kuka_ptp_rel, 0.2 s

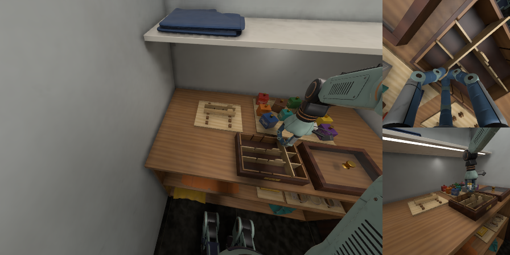R joints 16 14 99 0 60 -123, 430 -140 79, -8 -4 -100, -29 96 -2, 0, tips 0 -10 146, 3 6 145, -7 3 145. Torso joints 122. Base. Camera 64 222 565, 62 10 -78, 16 -99 0

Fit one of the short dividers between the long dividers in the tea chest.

PTP_REL {A1 -0.04, A2 0.51, A3 -0.02, A4 -0.03, A5 -0.22, A6 0.12}
GRIP(21.9)
